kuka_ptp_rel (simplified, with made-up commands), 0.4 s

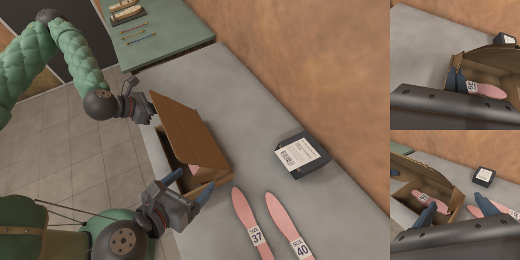R joints 106 39 -106 130 -145 47 63, 695 50 204, 65 57 -51, 74 -64 23, 90. L joints 99 72 -101 142 -142 83 92, 646 330 166, 76 19 -63, 27 -96 4, 2. Torso joints 558. Base. Camera 731 -95 658, -1 54 -84, 97 -20 -13

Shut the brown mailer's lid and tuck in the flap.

R: PTP_REL {A1 5.02, A2 2.42, A3 -6.54, A4 -2.16, A5 3.64, A6 -16.98, A7 -16.20}
L: PTP_REL {A1 -0.11, A2 0.05, A3 -0.08, A4 -0.02, A5 -0.16, A6 -0.11, A7 0.04}
L: GRIP(0.3)
SET_torso({t1 1.1})
